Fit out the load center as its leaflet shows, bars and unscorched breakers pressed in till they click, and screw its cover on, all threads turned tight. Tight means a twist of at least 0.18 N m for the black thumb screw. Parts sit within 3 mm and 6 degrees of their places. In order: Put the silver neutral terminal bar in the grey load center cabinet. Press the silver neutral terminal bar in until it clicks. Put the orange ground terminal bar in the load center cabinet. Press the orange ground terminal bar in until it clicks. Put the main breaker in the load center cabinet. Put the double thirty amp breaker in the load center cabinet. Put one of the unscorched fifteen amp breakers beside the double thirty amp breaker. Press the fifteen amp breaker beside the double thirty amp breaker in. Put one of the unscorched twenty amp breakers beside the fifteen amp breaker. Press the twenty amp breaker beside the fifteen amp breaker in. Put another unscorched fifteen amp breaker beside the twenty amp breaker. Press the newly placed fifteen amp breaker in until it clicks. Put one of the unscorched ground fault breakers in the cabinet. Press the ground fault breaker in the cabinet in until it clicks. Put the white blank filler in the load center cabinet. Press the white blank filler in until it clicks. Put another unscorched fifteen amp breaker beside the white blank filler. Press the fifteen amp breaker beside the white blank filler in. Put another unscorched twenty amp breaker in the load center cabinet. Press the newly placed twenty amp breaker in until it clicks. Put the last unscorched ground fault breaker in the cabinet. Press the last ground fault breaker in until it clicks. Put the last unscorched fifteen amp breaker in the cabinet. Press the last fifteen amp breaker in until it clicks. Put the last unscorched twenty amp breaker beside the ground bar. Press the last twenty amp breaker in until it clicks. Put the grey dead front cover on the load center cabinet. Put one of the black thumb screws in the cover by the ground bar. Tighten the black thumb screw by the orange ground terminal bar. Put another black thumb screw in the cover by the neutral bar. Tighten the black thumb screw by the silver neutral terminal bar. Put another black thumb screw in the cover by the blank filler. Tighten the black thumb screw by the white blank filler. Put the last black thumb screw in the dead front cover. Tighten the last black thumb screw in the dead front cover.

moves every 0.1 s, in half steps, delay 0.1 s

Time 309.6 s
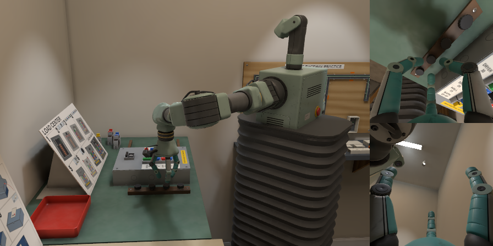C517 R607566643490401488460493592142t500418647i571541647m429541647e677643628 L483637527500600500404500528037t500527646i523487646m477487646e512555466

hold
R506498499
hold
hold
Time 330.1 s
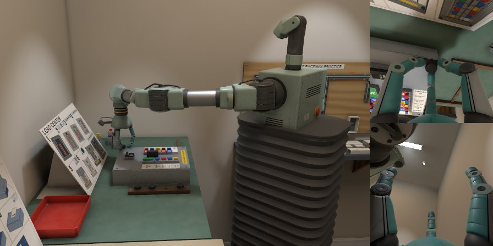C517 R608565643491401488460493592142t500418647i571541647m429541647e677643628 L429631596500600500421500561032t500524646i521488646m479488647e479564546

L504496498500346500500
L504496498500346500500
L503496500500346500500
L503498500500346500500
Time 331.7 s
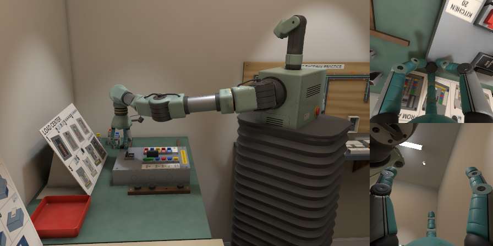C517 R608566643491401488460493592142t500418647i571541647m429541647e677643628 L430631596500600500578500437023t500520647i517490647m483490647e480573547

L503496500500648500500t500486493i483511490m518510489
L503496500499652502500t500478488i474517481m528515480
L504496501499654502500t500473484i468520474m534518473
L503494500500654500500
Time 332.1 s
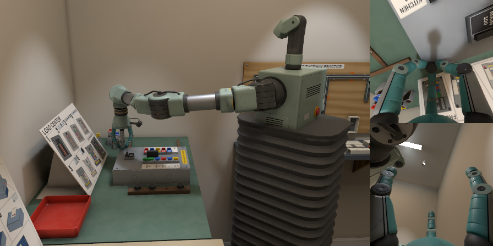C517 R607566643491401488460493592142t500418647i571541647m429541647e677643628 L429631596500600500509500400019t500518646i515490646m484493646e480570546

L503494500500654500500
L503494500500652500500
L503494500502654501500
L503494500500654503500
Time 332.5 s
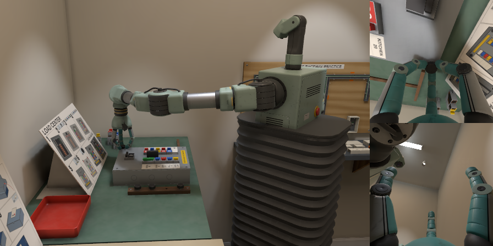C517 R608565643491401488460493592142t500418647i571541647m429541647e677643628 L429631596500600500421500439018t500517645i514490646m485493646e479567546

L503494500500654503500
L503494500499654502500
L503494500500654500500
L503494500500654500500
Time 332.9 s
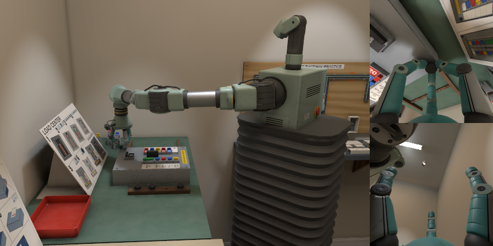C517 R608565643491401488460493592142t500418647i571541647m429541647e677643628 L429631596500600500401500513018t500517645i514490646m485493646e479565546

L503494500500652500500
L503494500500652503500t500477486i471519477m532515476
L503494500500652503500t500479488i474517480m529513480
L503494500500642503500t500482491i478515484m526511484
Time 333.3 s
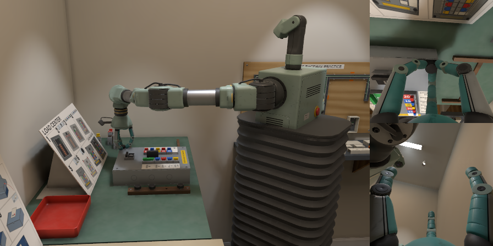C517 R608566643491401488460493592142t500418647i571541647m429541647e677643628 L429631596500600500458500591019t500517645i514489646m484493646e479563546

L504494498500630500500t500481490i477517483m528511482
L504494498500622500500t500478488i476522480m532510479
L504494498500620500500t500476485i475526476m536509475
L504492498499618502500t500475484i476529475m538507473
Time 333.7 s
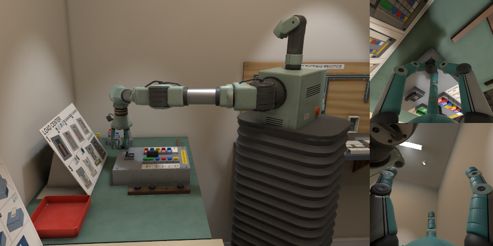C517 R608566643491401488460493592142t500418647i571541647m429541647e677643628 L429631596500600500524500597019t500517645i510485645m482498645e479562546

L504492498499614502500i478530476m539505474
L502492497499592502500i479533476m539503475
L500492500502568501500i479534475m537501477
L500490500500550500500t499475485i480535475m537500477
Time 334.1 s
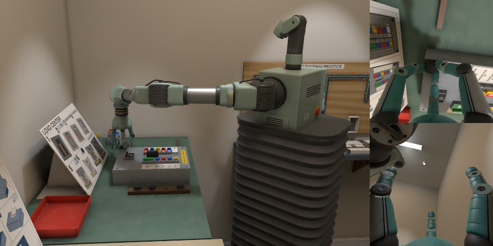C517 R608565643491401488460492592142t500418647i571541647m429541647e677643628 L430631596500600500578500563018t500516645i508483644m484501644e479561546

L499490502500542500500t499475485i481537475m537498478
L500490503500540500500
L500490503502540501500t499475484i482539474m536496478
L500492503502540501500t499475485i483539474m536495479
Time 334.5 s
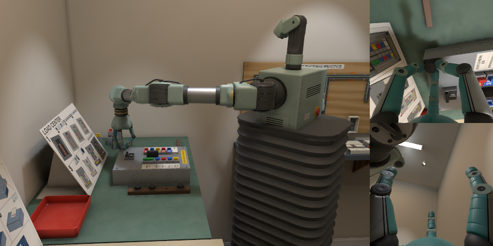C517 R608565643491401488460493591142t500418647i571541647m429541647e677643628 L430631596500600500592500540017t500516645i508483644m485501644e479560547

L499492504500540503500t499475485i484540475m535494480
L501492506499540502500t499475485i484541474m535493480
L501492506499540502500t498475484m535492480
L501492506500540500500t498475484i485541474m535492480
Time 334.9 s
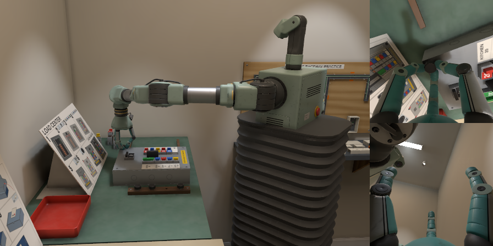C517 R608565643491401488460492591142t500418647i571541647m429541647e677643628 L430631596500600500599500515017t500516645i508483644m486500644e479560547

L501492506502538501500t498475484
L501490506502526501500t498475485m536492480
Lt498475485i484542474
L504496501500498500500t498475484m536492479
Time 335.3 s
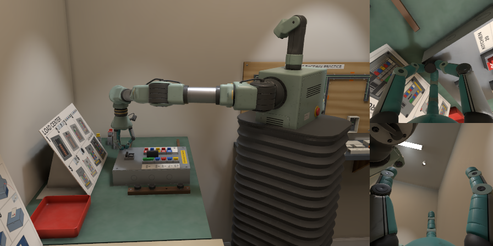C517 R607565643491401488460492592142t500418647i571541647m429541647e677643628 L430631596500600500600500498017t500516645i508483644m486500644e479560547

Lt498475484
Lt498475484
L503496502t498475484
Lt498475484
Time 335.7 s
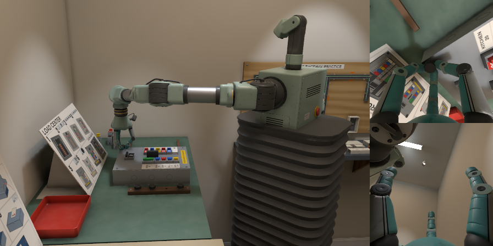C517 R608565643491401488460492592142t500418647i571541647m429541647e677643628 L430631595500600500600500499016t500516645i508483644m487499644e479560546

L503496500500500500500t498475484i484542473m536493479
Lt498475484
Lt498475484
Lt498475484
Lt498477486i482539474m533497480
Lt499489495i489520491m516501493
Lt500501500i499500500m499500500
Lt500501500i501499500m499499500
Lt500502500i502499500m498497500
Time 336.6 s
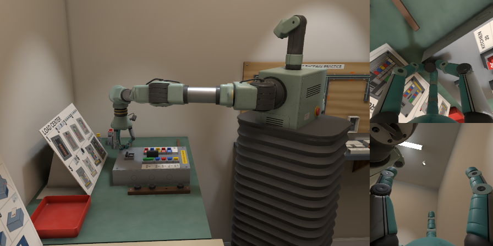C517 R608566643491401488460493592142t500418647i571541647m429541647e677643628 L430631595500600500600500499019t500518645i509482645m486499645e479559546

Lt500503500i504499500m498497500
Lt500506500i507500501m494493501
Lt500506500i510504501m494491501
Lt500504501i508505501m495493501
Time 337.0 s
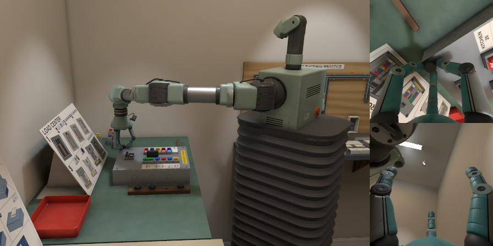C517 R608566643491401488460493592142t500418647i571541647m429541647e677643628 L430631595500600500600500499029t500523645i515480646m481494645e479559546

Li507506501m496494501
Lt500502501m496495501
L503486500m497496501
L504468501t500502501m497497502
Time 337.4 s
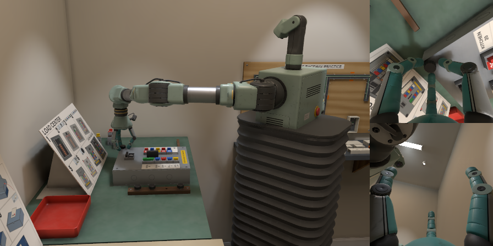C517 R608566643491401488460493592142t500418647i571541647m429541647e677643628 L430631595500600500600500499036t500525646i522486647m478487646e479559546

L514448483500494500500m499499501
L528434456500482500500m501501500
L548442419500450500500
L564460391500416500500
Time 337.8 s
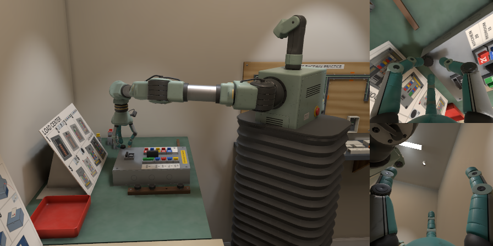C517 R608566643491401488460493592142t500418647i571541647m429541647e677643628 L432623592500600500600500505039t500527647i523486647m476485647e479553536

L575480372500388500500
L581492364500372500500
L584496361500364500500
L585498362501362498500
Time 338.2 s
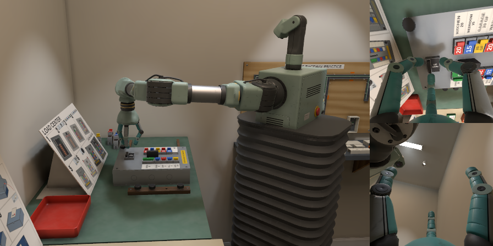C517 R608565643491401488460492591142t500418647i571541647m429541647e677643628 L442620573500600500583500556038t500527647i523486647m476486647e481553515

L585496362501360498500
L586498360500360497500
L584504361498362499500
L582514362498366499500
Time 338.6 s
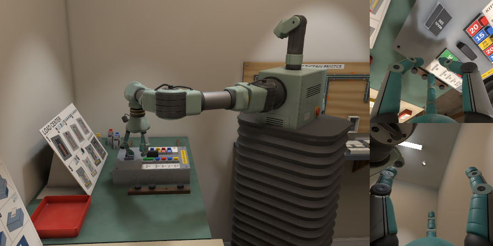C517 R608565643491401488460492592142t500418647i571541647m429541647e677643628 L456620550500600501517499599038t500527647i523486647m476486647e492556489

L570540383498388499500
L554570413501422498500
L533582450500456500500
L516576477
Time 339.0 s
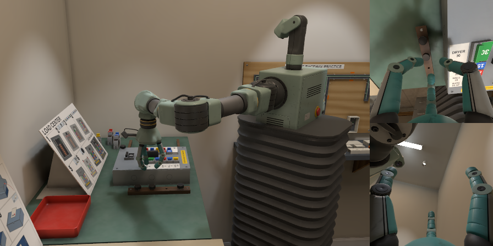C517 R608565643491401488460492592142t500418647i571541647m429541647e677643628 L468626529500600500451499587038t500527647i523486647m476486647e507560471

L507550493
L504526498
L503506500500500500500
hold
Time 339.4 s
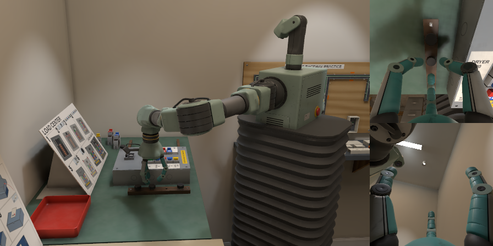C517 R607566643491401488460493592142t500418647i571541647m429541647e677643628 L470637526500600500444500583038t500527647i523486647m476486647e508561469

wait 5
L502498501
hold
hold
hold
L504512501
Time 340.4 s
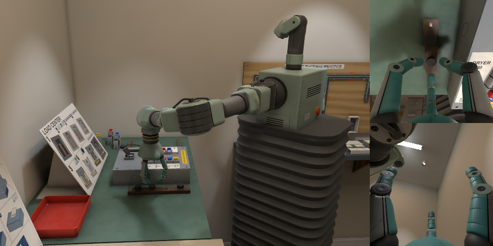C517 R608565643491401488460493592142t500418647i571541647m429541647e677643628 L470637526500600500444500583038t500527647i523486647m476486647e508561470

L507528500t500498500i499501500m501501500
L506534499t500495498i495503498m505504498
L504530501t500496500i497502500m503502500
L503518500t500490500i492505500m509505500
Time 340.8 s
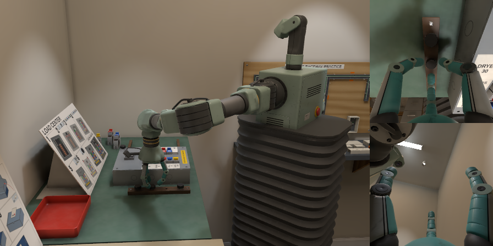C517 R608565643491401488460493592142t500418647i571541647m429541647e677643628 L470641526500600500444500583034t500525646i521487646m478487646e507561470

Lt500497499i496503498m505502498
L503500500t500498500i499501500m502501500
Lt500496498i496502498m504503498
Lt500489496i488506495m511507495
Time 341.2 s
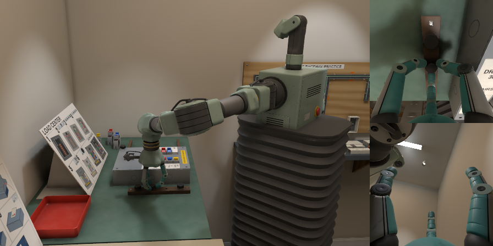C517 R608565643491401488460493592142t500418647i571541647m429541647e677643628 L470644526500600500444500583024t500520646i517490646m483490646e507561471

Lt500484493i481511490m519511490
Lt500484493i481512489m520511489
L502494501t500485493
L502478501500498500500
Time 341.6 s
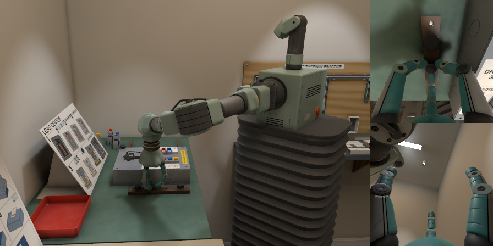C517 R608565643491401488460493592142t500418647i571541647m429541647e677643628 L470644526500600500444500583020t500517646i516491646m484491646e507561471

L502456501500492500500
L499432502500462500500
L492418504500424500500
L485420507500388500500
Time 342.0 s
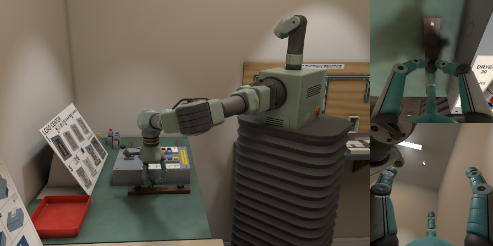C517 R607565643491401488460493592142t500418647i571541647m429541647e677643628 L470638526500600500439500579020t500517646i516491646m484491646e508561470

L478430511500368500500
L468444517500358500500
L461454521500354500500
L454464524500354500500
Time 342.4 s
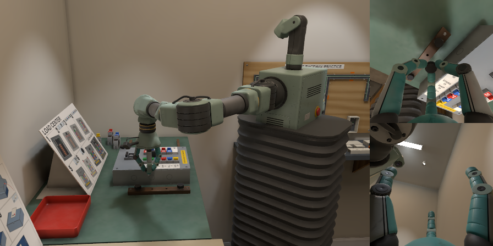C517 R608565643491401488460493592142t500418647i571541647m429541647e677643628 L466626528500600500402500520020t500517646i516491646m484491646e507560471

L448474525500354500500
Re499500502 L447482526500354500500e463490542
L444490527500354500500
L444492527500354500500
